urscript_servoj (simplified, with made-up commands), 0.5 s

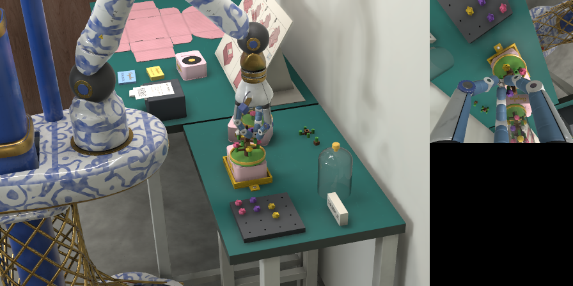R joints 28 18 12 117 -5 46 -133, 433 -117 139, -1 1 -100, -51 86 1, 12, tips 0 -14 147, 12 7 146, -12 7 147. Torso joints 524. Base. Camera 88 -1597 1053, 14 84 -53, 98 -19 -5
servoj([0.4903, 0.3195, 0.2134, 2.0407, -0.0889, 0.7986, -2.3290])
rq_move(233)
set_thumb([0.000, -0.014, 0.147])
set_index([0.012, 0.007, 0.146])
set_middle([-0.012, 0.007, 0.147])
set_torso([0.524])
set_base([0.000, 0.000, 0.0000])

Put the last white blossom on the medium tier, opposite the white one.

servoj([0.4895, 0.3271, 0.2119, 2.0470, -0.0918, 0.7832, -2.3265])
rq_move(227)
set_thumb([0.000, -0.015, 0.147])
set_index([0.013, 0.007, 0.147])
set_middle([-0.014, 0.008, 0.147])
